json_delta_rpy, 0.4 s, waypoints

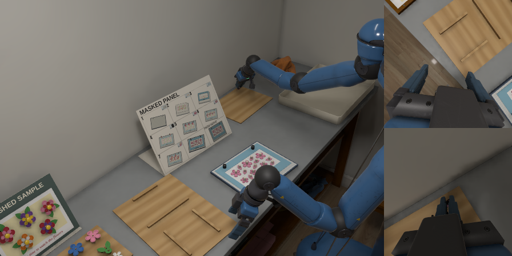R 554 -780 43, 31 -44 -84, -82 -58 0, 9. L 547 262 123, 42 2 -91, 5 -100 0, 94. Base. Camera 536 1093 1107, 13 -80 -59, -99 -12 -4

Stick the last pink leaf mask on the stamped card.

{"right": {"position": {"x": -10.3, "y": 73.8, "z": 26.2}, "rotation": {"roll": -0.1, "pitch": 0.0, "yaw": 12.1}, "grip": 0.00}, "left": {"position": {"x": -0.2, "y": 0.3, "z": 0.0}}, "base": {"forward": 0.0, "left": -0.1, "turn_left": 0.0}}
